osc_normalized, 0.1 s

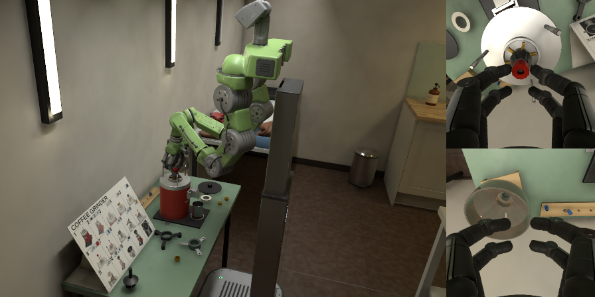R 473 -270 920, 26 0 -97, 0 100 0, 24, tips 18 -20 130, 18 20 131, -18 20 131, -18 -20 131. L 400 -1 981, 12 -6 -99, 39 92 -1, 26, tips 19 21 146, 18 -21 146, -18 -21 146, -18 20 146. Base. Camera -216 1537 1811, 21 -89 -40, -96 -26 7

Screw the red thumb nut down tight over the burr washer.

[0.000, 0.000, 0.000, 0.000, 0.000, 0.000, 0.63, 0.000, 0.000, 0.000, 0.000, 0.000, 0.000, 0.000, 0.000, 0.000, 0.000, 0.000, 0.000, 0.002, 0.022, -0.002, 0.006, 0.001, 0.327, 0.59, 0.000, 0.000, 0.000, 0.000, 0.000, 0.000, 0.000, 0.000, 0.000, 0.000, 0.000, 0.000, 0.000, 0.000, 0.000]
